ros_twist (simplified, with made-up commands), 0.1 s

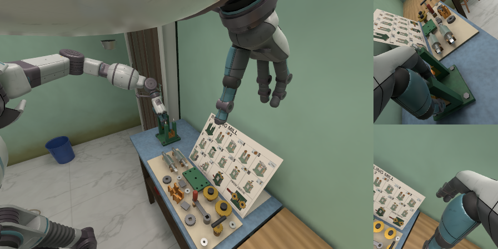R 580 -381 563, 0 0 -100, 100 0 0, 119, tips 21 -14 152, 30 130 154, 6 130 155. L 690 318 109, 11 0 -99, 1 100 0, 11, tips 23 -35 153, 25 -78 155, 9 -56 78. Camera 310 -566 721, 46 70 -56, 83 -55 -1

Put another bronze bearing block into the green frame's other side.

right_twist: {linear: {x: 0.000, y: 0.000, z: 0.000}, angular: {x: 0.00, y: 0.00, z: 0.00}}
right_gripper: {position: 0.119}
right_thumb: {thumb_x: 0.000, thumb_y: 0.000, thumb_z: 0.000}
right_index: {index_x: 0.000, index_y: 0.000, index_z: 0.000}
right_middle: {middle_x: 0.000, middle_y: 0.000, middle_z: 0.000}
left_twist: {linear: {x: 0.000, y: 0.000, z: -0.038}, angular: {x: 0.00, y: 0.00, z: 0.00}}
left_gripper: {position: 0.000}
left_thumb: {thumb_x: 0.000, thumb_y: 0.000, thumb_z: 0.000}
left_index: {index_x: 0.000, index_y: 0.000, index_z: 0.000}
left_middle: {middle_x: 0.000, middle_y: 0.000, middle_z: 0.000}
